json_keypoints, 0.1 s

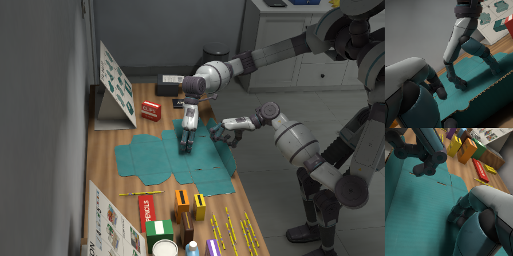R 775 -54 22, 2 0 -100, 42 91 0, 87, tips 19 5 153, 29 112 154, 5 112 154. L 665 36 62, 41 1 -91, -91 8 -41, 24, tips 25 -27 134, 25 -88 135, 8 -55 92. Base. Camera 1208 1431 1147, -23 -79 -56, -97 24 7
{"right": {"points": [773.6, -53.8, 142.0, 753.2, -102.8, 21.9, 797.8, -5.9, 22.2], "thumb": [19.5, 4.5, 153.1], "index": [29.0, 111.6, 154.1], "middle": [4.6, 111.5, 153.7]}, "left": {"points": [615.5, 34.0, 171.4, 644.7, 37.3, 53.0, 685.0, 33.7, 71.1], "thumb": [25.2, -26.8, 133.5], "index": [25.0, -88.4, 135.5], "middle": [8.5, -54.7, 92.5]}, "base": [0.0, 0.0, 0.000]}

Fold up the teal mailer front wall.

{"right": {"points": [771.3, -56.4, 117.0, 752.8, -97.9, -3.1, 790.2, -14.2, -2.8], "thumb": [21.5, 8.3, 154.2], "index": [29.5, 109.2, 154.6], "middle": [5.8, 109.8, 155.0]}, "left": {"points": [651.6, 50.2, 176.4, 675.8, 53.2, 57.1, 714.8, 49.8, 72.3], "thumb": [24.4, -29.5, 132.0], "index": [24.9, -89.0, 134.7], "middle": [8.7, -54.5, 93.2]}, "base": [0.1, -0.2, 0.000]}
